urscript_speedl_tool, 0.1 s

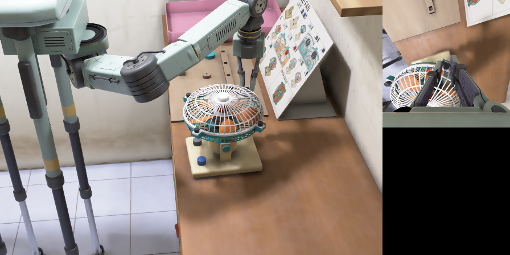R 135 891 1428, 0 100 0, 98 0 -20, 17. Base. Camera 1084, -2 59 81, 100 3 0

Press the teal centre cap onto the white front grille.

speedl(in_tool([0.130, -0.066, -0.044, 0.01, 0.01, 0.32]), a=5)
rq_move(146)
set_base([0.000, 0.000, 0.00])
